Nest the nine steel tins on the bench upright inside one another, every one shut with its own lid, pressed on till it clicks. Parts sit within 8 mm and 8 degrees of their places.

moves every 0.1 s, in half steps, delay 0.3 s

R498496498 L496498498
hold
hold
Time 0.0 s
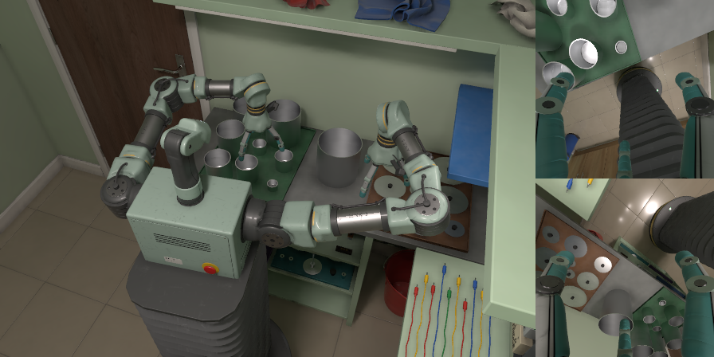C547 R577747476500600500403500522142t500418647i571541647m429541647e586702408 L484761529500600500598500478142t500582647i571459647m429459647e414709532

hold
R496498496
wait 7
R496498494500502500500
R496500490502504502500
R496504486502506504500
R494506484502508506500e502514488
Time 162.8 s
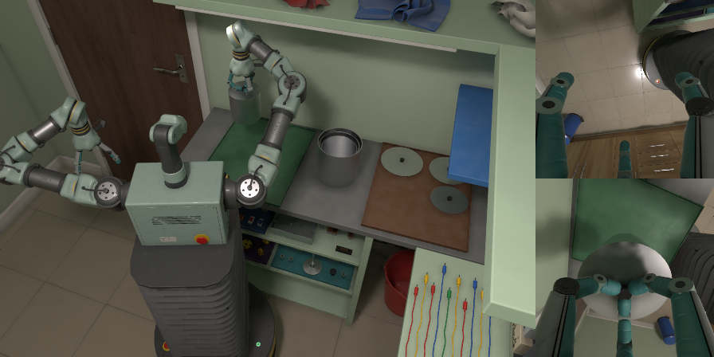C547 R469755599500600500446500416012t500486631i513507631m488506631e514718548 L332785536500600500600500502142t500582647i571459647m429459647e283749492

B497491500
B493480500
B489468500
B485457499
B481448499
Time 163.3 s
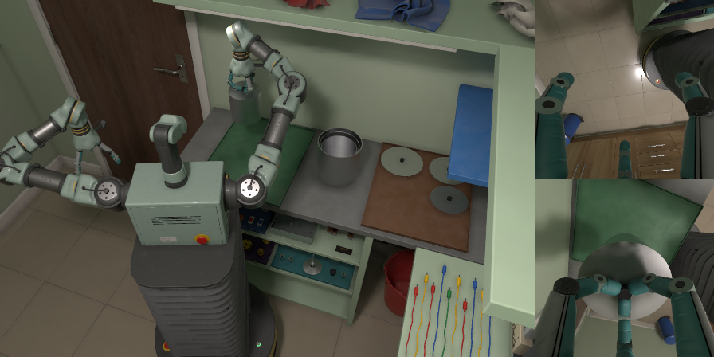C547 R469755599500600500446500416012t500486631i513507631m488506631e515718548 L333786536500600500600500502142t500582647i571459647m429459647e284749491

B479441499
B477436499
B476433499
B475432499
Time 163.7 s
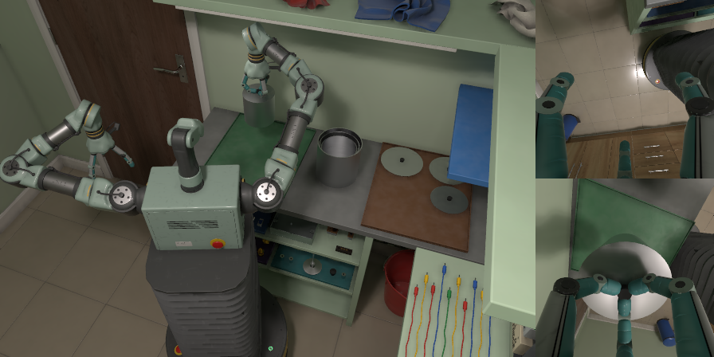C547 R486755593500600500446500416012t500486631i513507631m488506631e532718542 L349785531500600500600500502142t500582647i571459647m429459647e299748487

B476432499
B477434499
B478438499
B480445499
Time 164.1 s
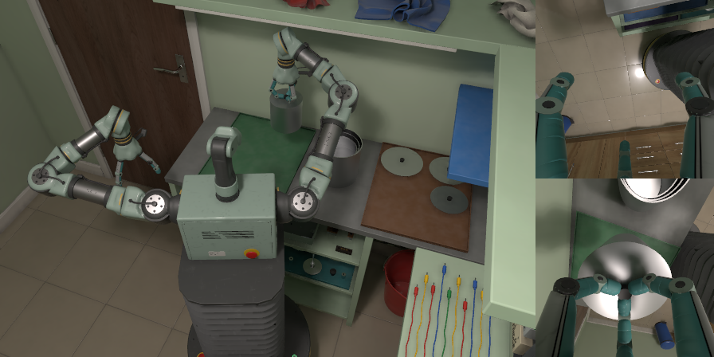C547 R512755584500600500445500416012t500486631i513507631m488506631e557718533 L375785522500600500600500501142t500582647i571459647m429459647e325749478

B483453499
B487462499
B490473499
B494484500
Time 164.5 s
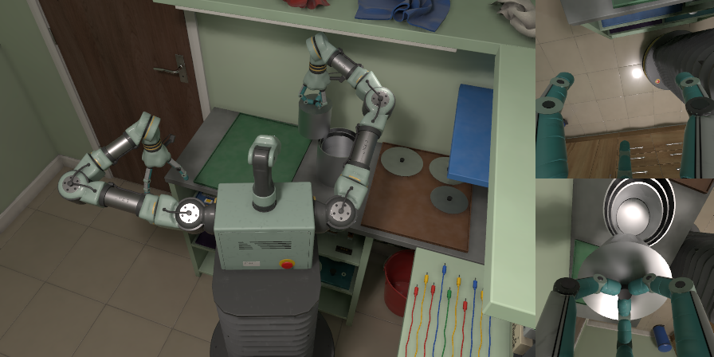C547 R538755575499600500445500416012t500486631i513507631m488506631e582718525 L401785514500600500600500501142t500582647i571459647m429459647e350749470

hold
hold
hold
R500492496
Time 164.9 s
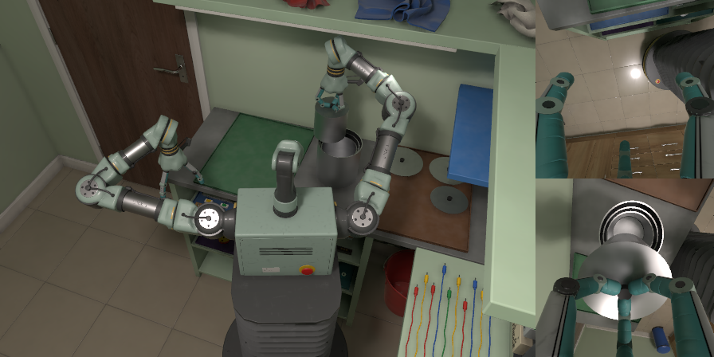C547 R551755571499600500445500417012t500486631i513507631m488506631e593718520 L413785510500600500600500501142t500582647i571459647m429459647e362749466

hold
hold
hold
hold
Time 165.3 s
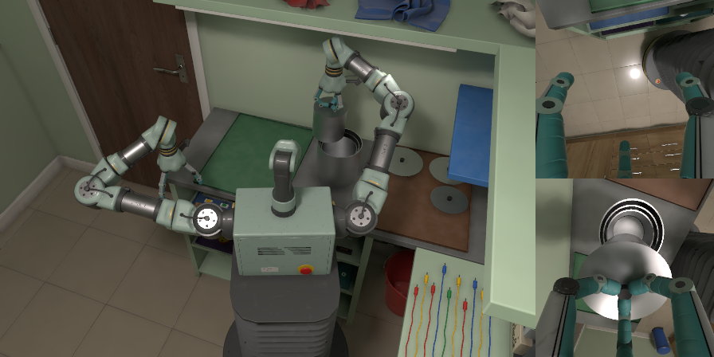C547 R549755571500600500445500416012t500486631i513507631m488506631e594718520 L412785510500600500600500501142t500582647i571459647m429459647e362749466

hold
R512498492
R528502484500502500500
R544508476500504500500
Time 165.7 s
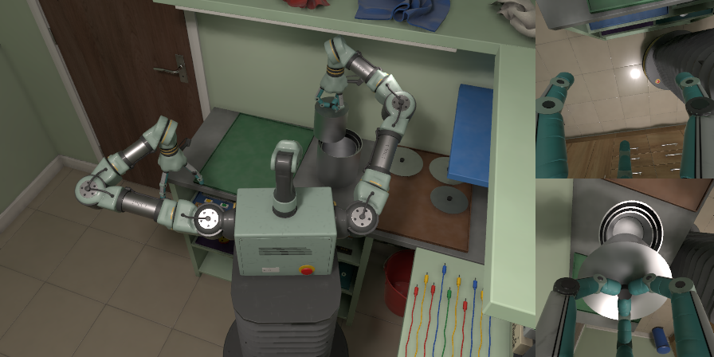C547 R550755571500600500445500416012t500486631i513507631m488506631e594718520 L413785509500600500600500501142t500582647i571459647m429459647e363749466

R554512474
R550512474500504500500
R542510480
R526504486500502500500
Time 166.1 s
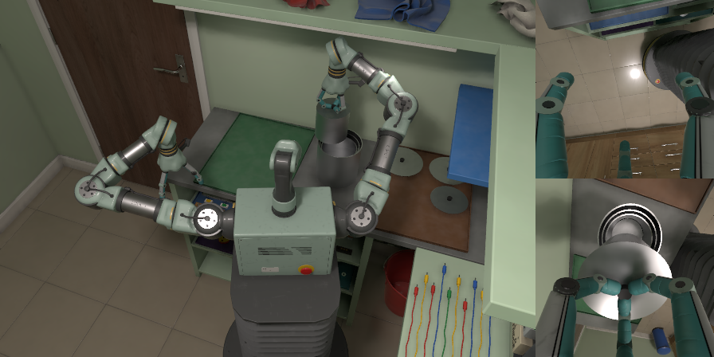C547 R552756570500600500444500417012t500486631i513507631m488506631e597719519 L412785510500600500600500501142t500582647i571459647m429459647e362749466

R514498492
hold
hold
hold
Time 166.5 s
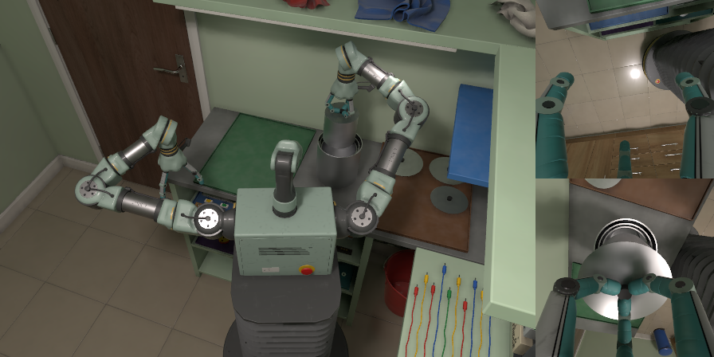C547 R559759567500600500443500418012t500486631i513507631m488506631e604721516 L413785509500600500600500501142t500582647i571459647m429459647e362749466

hold
R502504494
R504516494
R504534494
R502546494
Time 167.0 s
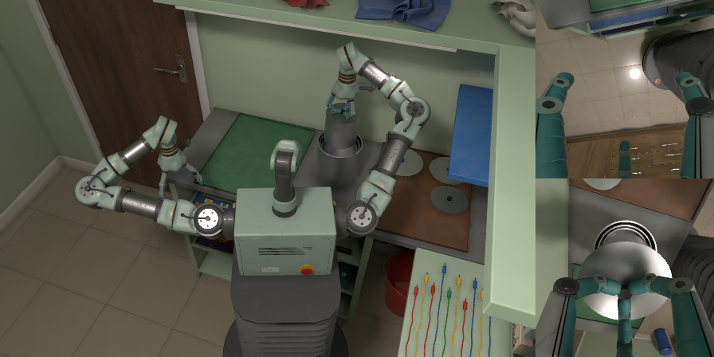C547 R560759567500600500443500418012t500486631i513507631m488506631e605721516 L413785509500600500600500501142t500582647i571459647m429459647e362749466

R502558496
R500564496
R502568496
R500568496
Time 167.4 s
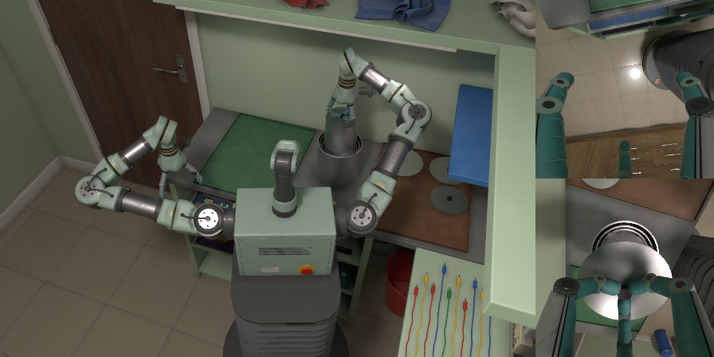C547 R560765566500600500443500418012t500486631i513507631m488506631e607724517 L413785509500600500600500501142t500582647i571459647m429459647e362749466

R500568496
R500566498
R502566498
R502566498
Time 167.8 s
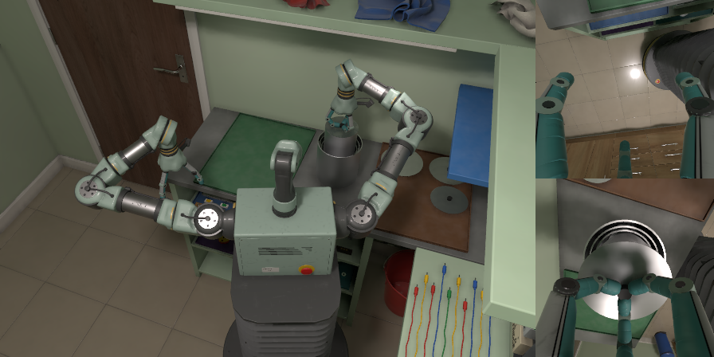C547 R560776566500600500443500418012t500486631i513507631m488507631e609732518 L413785510500600500600500501142t500582647i571459647m429459647e362749466

R502568496
R500568496
R500568496
R500566496
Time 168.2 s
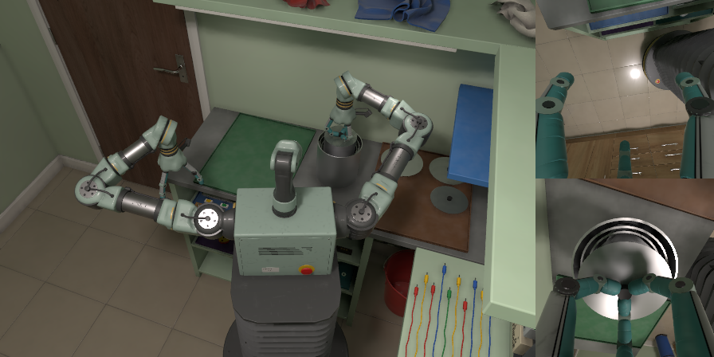C547 R560788566500600500443500418012t500486631i513507631m488507631e611739519 L413785510500600500600500501142t500582647i571459647m429459647e362749466

R500560498
R500552498t500509494i486493490m513492490
Rt500503498i495497497m505497497
R502510496t500499500i501500500m500501500
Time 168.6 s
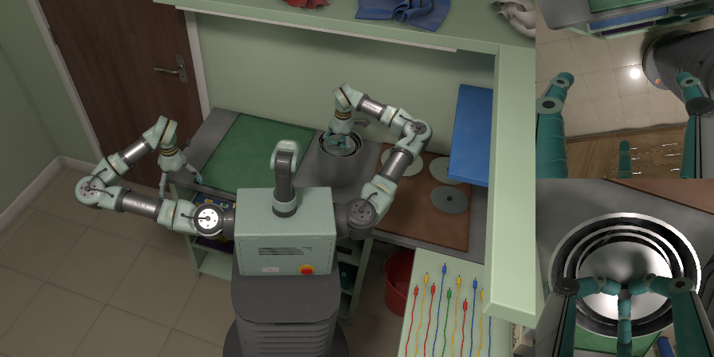C547 R560799566500600500443500418012t500486631i513507631m488507631e613746520 L413785510500600500600500501142t500582647i571459647m429459647e362749466

Rt500498500i501501500m499501500
Rt500497499i502501499m498502499
Rt500497499i502501499m498501499
hold
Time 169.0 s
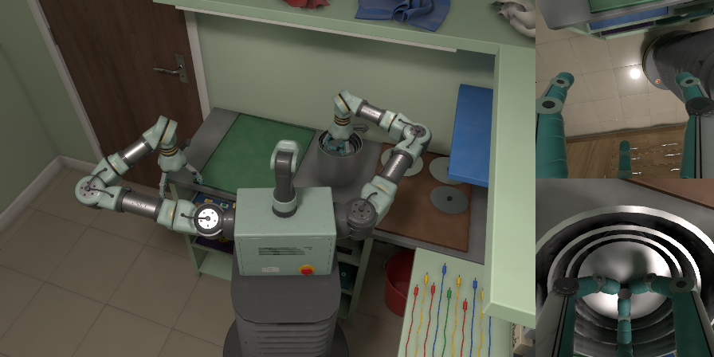C547 R560805566500600500443500418016t500484632i514507632m486507632e613751520 L413785509500600500600500501142t500582647i571459647m429459647e362749466

hold
Rt500499501i502501501m498501501
R500486498t500498501i503502501m497502501
R500464498t500498501
R500438498i502502501
R502414498t500499501
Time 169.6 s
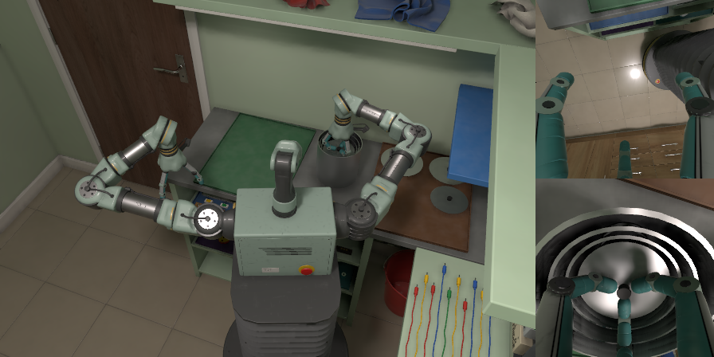C547 R560805566500600500443500418022t500480631i517509631m484509631e613751520 L413785509500600500600500501142t500582647i571459647m429459647e362749466

R510402508
R522398522
R538410542
R549432560
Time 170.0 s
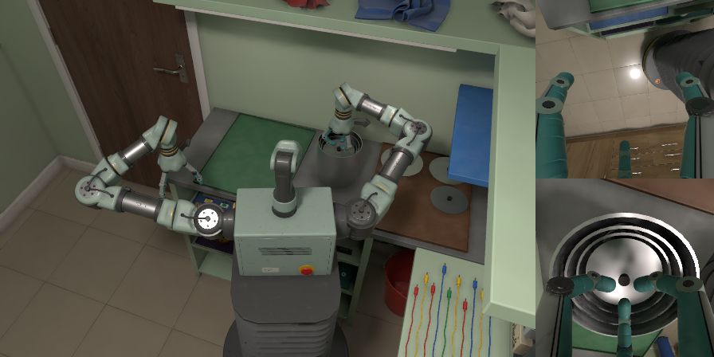C547 R560796566500600500443500418027t500478632i519511632m481510632e613746520 L413785509500600500600500501142t500582647i571459647m429459647e362749466

R559464577
R567498589
R571530595
R569554595
